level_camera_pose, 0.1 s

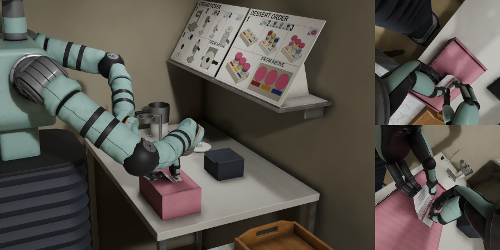R -37 665 1424, 0 100 0, -35 0 94, 16, tips 13 25 104, 18 54 105, 3 53 105. L -81 639 1403, 83 42 37, 39 -91 17, 14, tips 13 -26 105, 17 -53 106, 4 -53 106. Base. Camera 765, 0 33 94, 100 -1 0
R491666606500600500465500594016t500500500i500500500m500500500 L480660601583542537539409517014t500500500i500500500m500500500 B500500500

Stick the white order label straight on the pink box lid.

R491667606500600499465500594017i500500501m500502501 L479660600583542537539409517014
